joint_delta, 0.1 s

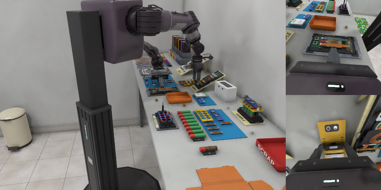R joints 87 -6 -129 36 -61 28 -6, 620 -53 883, 0 0 -100, -55 -83 0, 71. L joints 77 33 -120 82 -29 49 -154, 389 32 874, -46 -71 -52, -84 55 0, 0. Torso joints 802. Base. Camera -562 -950 1391, 58 72 -39, 77 -64 -3

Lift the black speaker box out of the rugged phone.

R504511507517501491502490 L481487505503510487506500 T499 B500500500
